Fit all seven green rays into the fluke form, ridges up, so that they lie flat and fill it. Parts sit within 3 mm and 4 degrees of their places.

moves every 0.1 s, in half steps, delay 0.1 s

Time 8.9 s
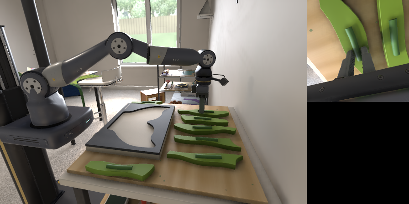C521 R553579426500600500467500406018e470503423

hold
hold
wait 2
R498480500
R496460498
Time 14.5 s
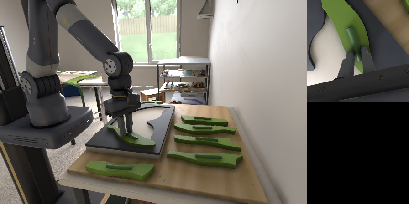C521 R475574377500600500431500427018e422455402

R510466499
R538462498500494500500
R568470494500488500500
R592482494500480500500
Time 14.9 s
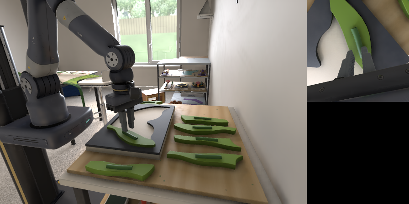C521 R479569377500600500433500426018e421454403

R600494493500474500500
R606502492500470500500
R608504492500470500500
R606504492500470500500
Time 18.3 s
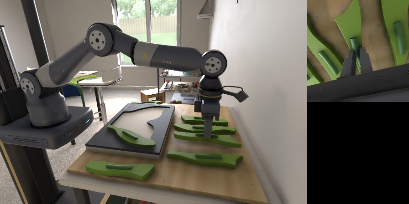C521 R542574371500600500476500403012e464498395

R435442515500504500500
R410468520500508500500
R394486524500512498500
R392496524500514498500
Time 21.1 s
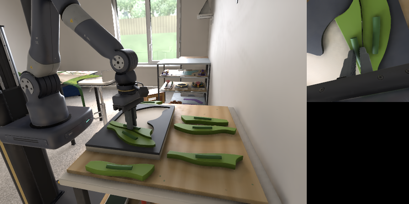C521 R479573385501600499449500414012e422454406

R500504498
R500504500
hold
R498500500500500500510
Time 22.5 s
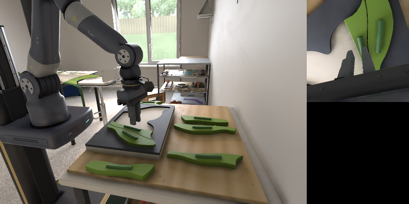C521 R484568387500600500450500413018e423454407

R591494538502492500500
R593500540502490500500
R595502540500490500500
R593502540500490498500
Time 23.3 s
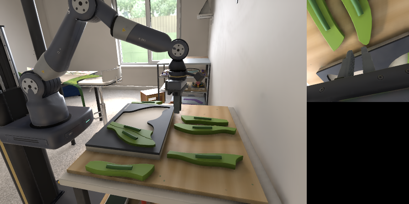C521 R525568404499600500463499407018e448470412

R574502532502492498500
R555500524500494498500
R536500516500496498500
R517500508
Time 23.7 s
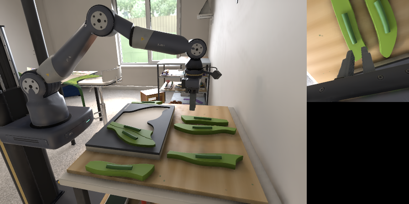C521 R539568410499600500468500405018e459483415

hold
R500498500
hold
R498498498
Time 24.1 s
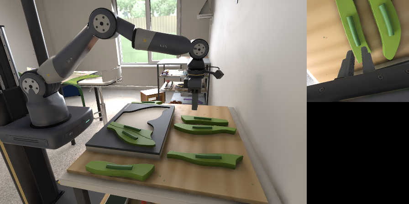C521 R541568411500600500468500405018e460485416

R500498498
R511502495
R523508489
R531522487
R531534487
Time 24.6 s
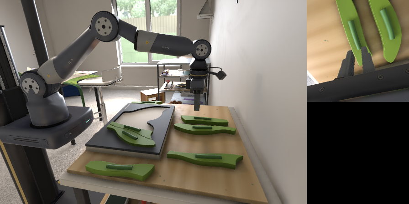C521 R544569410500600500468500405018e462488415

R519538492
R508534497
R500524498
R498516498
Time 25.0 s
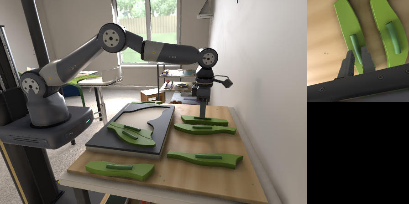C521 R549577408500600500468500405018e467497414

R498506498
hold
R498502500500500500482
hold
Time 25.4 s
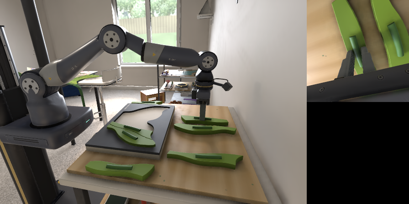C521 R549579408500600500468500405018e467498414

hold
hold
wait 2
R498484500
R496466498
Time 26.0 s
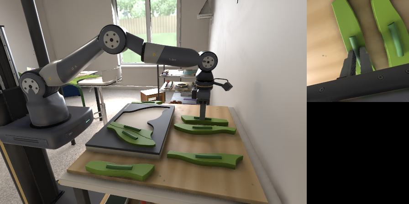C521 R549579408499600500468500405012e467498414

R486442498
R473432495500496500500
R457442491500480500500
R440464487500462500500
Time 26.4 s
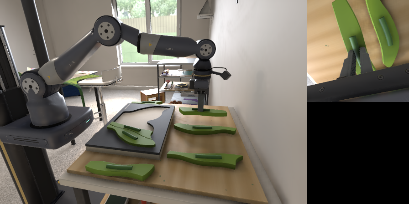C521 R545567408500600500471500404012e464491414

R432482485500440500500
R430492488500422500500
R428498486498412500500
R428498486498408500500
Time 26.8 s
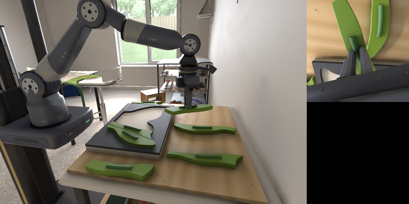C521 R531564405500600500520500402012e453476413

R430500486498406500500
R430500486498408500500
R428500486498408498500
R428498486498408498500
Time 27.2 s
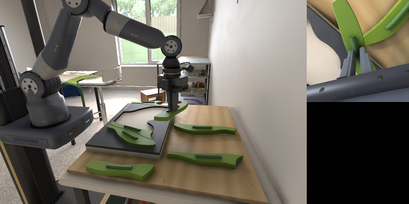C521 R516565402501600500578499437012e443466412

R428498486496406500500
R430500486496406500500
R428500486496406500500
R430500486496408500500
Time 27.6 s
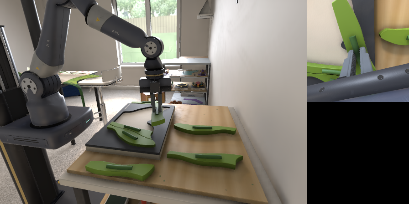C521 R500565399503600499600497502012e432458412

R432500487496408500500
R436500487496408500500
R444500488496412500500
R457500491496422502500
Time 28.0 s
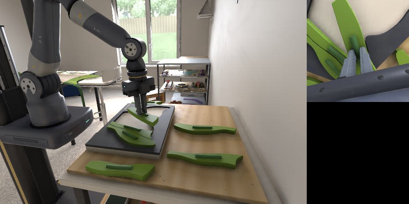C521 R486565396504600499576498565012e422453412

R467500494496442502500
R475500495498466500500
R488498497500484500500
hold
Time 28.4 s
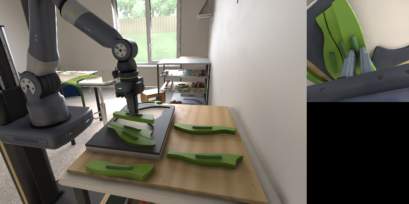C521 R480565395504600499547500588012e416451412

hold
hold
R498512498
R498526498
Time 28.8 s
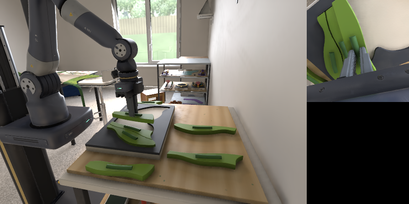C521 R480565395503600499547500588012e416451412

R498530500498500500500
R498522500
R498516500
R498510498
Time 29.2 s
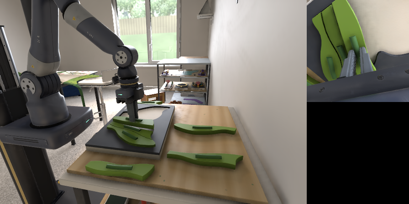C521 R480571395503600498547501589012e420452411

R496504498
R494502499
R496504498502500504500
R500506498505500506500
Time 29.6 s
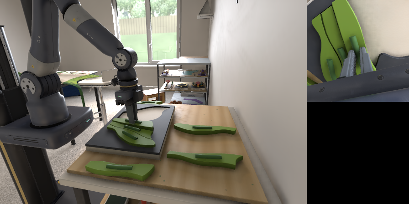C521 R479572395503600498547500588012e421453411

R502506498503500506500
R500506498502500504500
R500504500
R500504500
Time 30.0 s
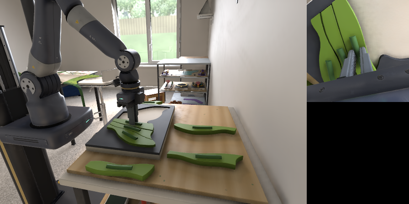C521 R479574395499600500547500589012e423454410

hold
R498502500500500500510
R498502500500500500506
hold
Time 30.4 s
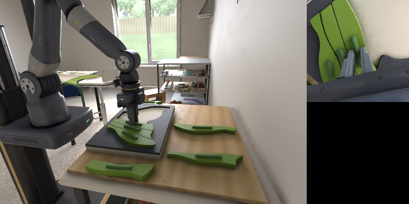C521 R479574395499600500547500589018e424454410

hold
hold
hold
R500484502500502500500
R501468508500506500500
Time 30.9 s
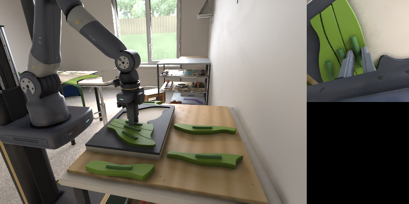C521 R479574395499600501547500588018e424454410

R501462526500522500500
R501470548500544500500
R502480568500568500500
R503490578500588500500
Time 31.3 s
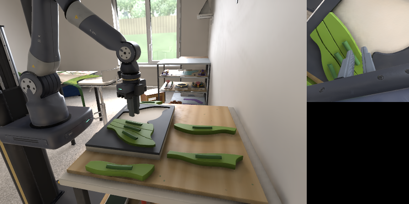C521 R480567402499600500566500575018e419452413

R503496582500596500500
R505500582500600500500
R505502582502600500500
R503504584502600500500
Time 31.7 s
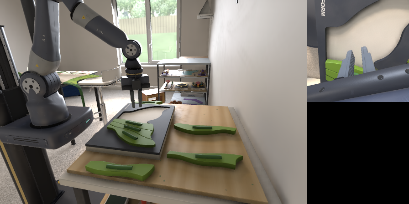C521 R481567420499600500599501513018e419451419

R503502582502600500500
R503502582502600500500
R503502582502600500500
R505502582500600500500
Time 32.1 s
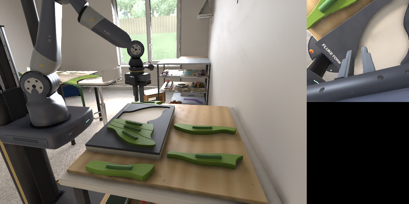C521 R482567438499600500582501442018e420452426

R505502580500602500500
R503502578502602500500
R501502566502594500500
R502500556502586500500
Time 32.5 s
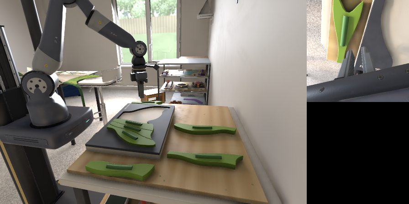C521 R483568455499600500521500402018e423454433

R501500542502564500500
R501500528502538500500
R499500512502518500500
hold
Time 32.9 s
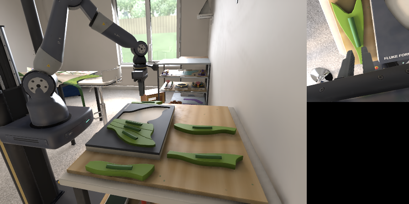C521 R484568464499600500480500402018e424455437

hold
R500498498
R502498498
R511502495
R523508489
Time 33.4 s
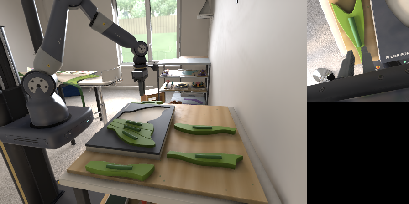C521 R484568464499600501479501402018e425456437

R531524487498498500500
R531536488
R519538494
R506532497
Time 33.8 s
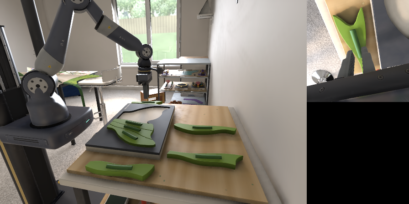C521 R490573462499600500480500402018e431459438

R500524498
R498516498
R498506498
hold
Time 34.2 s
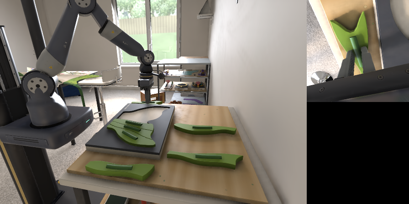C521 R491579462499600500480500402018e434462439

hold
R498502498500500500482
hold
hold
hold
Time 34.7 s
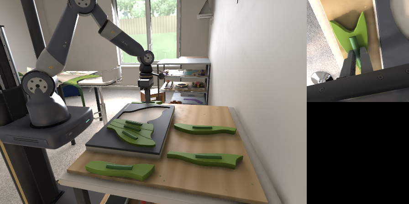C521 R491579462499600500480500402012e434462439

hold
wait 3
R498484498
R497462494
R496436478
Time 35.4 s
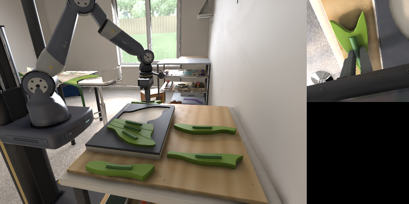C521 R491577461499600500480500402012e434461439

R491426457
R486446427500502498500
R483474401
R481492387500502498500
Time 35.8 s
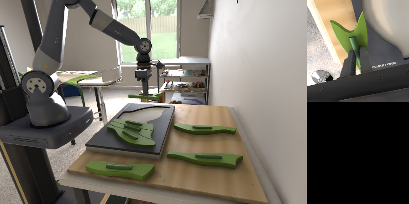C521 R489565450500600500479500402012e425455433

R481498385498502496500
R481502385498502496500
R479502388498502496500
R482502391498502496500
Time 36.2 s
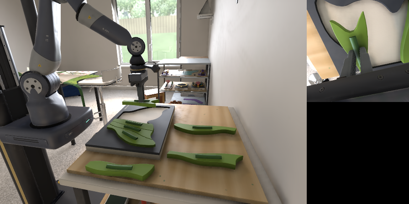C521 R485565426502600500478501402012e419452423

R483500403498502496500
R488502427
R492500449
R495500474
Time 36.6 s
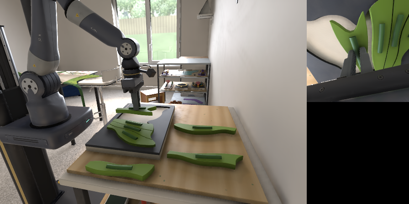C521 R482565408504600500477501403012e416450417

hold
hold
hold
R500512498
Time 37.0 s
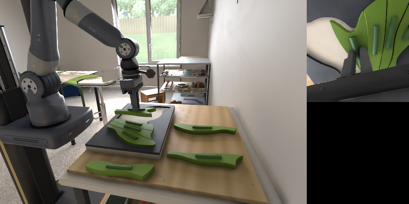C521 R482565406504600499477500403012e416450416

R500524498
R498528498502500500500
R498524500
R498516500
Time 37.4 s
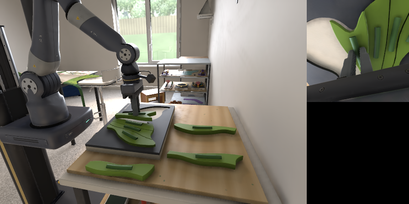C521 R482570405504600500477501403012e419452415

R498510500
R496506498500502498500
R494504497500502500500
R496504496500500504500
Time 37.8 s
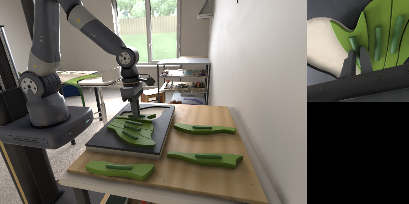C521 R481572405505600500476501403012e421452415

R500506498501500508500
R502506498501500508500
R502504498502498504500
R500504498502498502500
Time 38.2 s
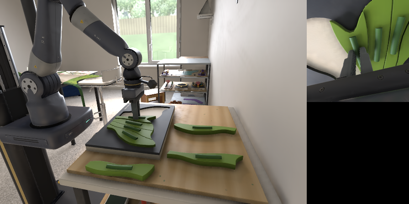C521 R481574405500600500476500403012e423453414

R500504500
hold
R498500500500500500510
R498500498500500500506
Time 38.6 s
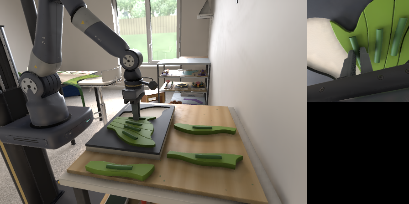C521 R481574405500600501477501403012e424454414

R498500498
hold
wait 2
R498484498
R497468492
